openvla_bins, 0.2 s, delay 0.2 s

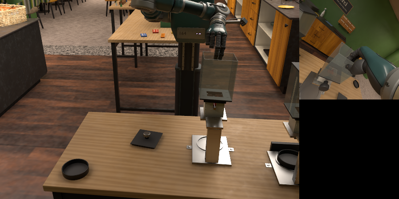R 257 -161 1135, -14 99 -2, -14 -4 -99, 0, tips 15 42 123, 24 53 125, 6 54 126, -10 43 56, -22 41 51. Base. Camera 749, -2 -89 -45

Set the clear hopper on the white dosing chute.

127 130 129 131 130 124 0 128 128 128 128 128 128 128 128 128 128 128 128 128 128 128 128 128 128
